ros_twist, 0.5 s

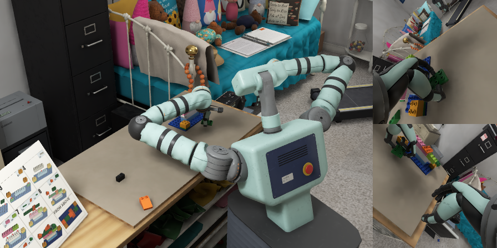R 463 -180 96, 0 0 -100, 93 37 0, 50, tips 13 8 104, 20 71 106, 5 70 105. L 494 31 41, 0 0 -100, -77 64 0, 16, tips 14 -19 91, 16 -58 92, 5 -37 54. Base. Camera -896 1015 1092, 72 -46 -53, -54 -84 -1

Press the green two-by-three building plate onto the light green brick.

right_twist: {linear: {x: 0.000, y: -0.001, z: 0.000}, angular: {x: 0.00, y: 0.00, z: 0.00}}
right_gripper: {position: 0.050}
right_thumb: {thumb_x: 0.000, thumb_y: 0.000, thumb_z: 0.000}
right_index: {index_x: 0.000, index_y: 0.000, index_z: 0.000}
right_middle: {middle_x: 0.000, middle_y: 0.000, middle_z: 0.000}
left_twist: {linear: {x: 0.133, y: -0.042, z: 0.126}, angular: {x: 0.01, y: 0.00, z: 1.09}}
left_gripper: {position: 0.001}
left_thumb: {thumb_x: 0.000, thumb_y: 0.000, thumb_z: 0.000}
left_index: {index_x: 0.000, index_y: 0.000, index_z: 0.000}
left_middle: {middle_x: 0.000, middle_y: 0.000, middle_z: 0.000}
cmd_vel: {linear: {x: 0.000, y: 0.000}, angular: {z: 0.000}}
